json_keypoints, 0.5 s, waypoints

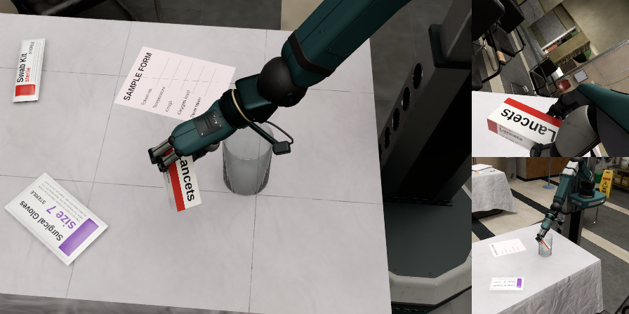R 284 -644 223, -5 -40 -91, 52 -79 32, 42, tips 15 18 124, 20 75 125, 4 76 125. Camera 721 -520 986, -51 -3 -86, -7 100 1
{"arm": {"points": [290.1, -595.5, 332.6, 268.2, -619.3, 212.9, 300.4, -668.8, 233.1], "thumb": [15.2, 17.9, 124.3], "index": [20.3, 74.9, 125.3], "middle": [3.5, 75.8, 125.0]}}

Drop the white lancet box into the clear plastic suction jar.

{"arm": {"points": [258.9, -489.6, 347.2, 205.1, -560.8, 263.4, 244.5, -585.6, 272.7], "thumb": [18.4, 56.0, 111.3], "index": [20.0, 48.2, 117.4], "middle": [4.1, 61.5, 121.1]}}
